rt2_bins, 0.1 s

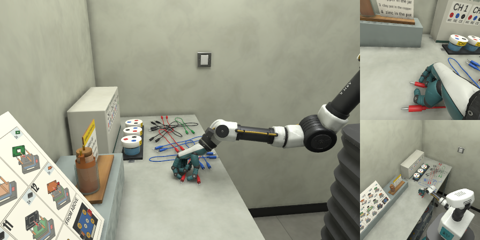R 555 -280 5, 13 47 -88, 96 -27 0, 10, tips 18 29 115, 17 63 115, 6 43 72, -10 40 64, -21 39 58. Base. Camera 522 536 512, 5 -94 -33, -100 -6 0

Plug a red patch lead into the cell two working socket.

0 131 128 126 128 128 128 255 128 128 128 128 129 127 128 128 127 128 128 128 128 128 127 128 128 128
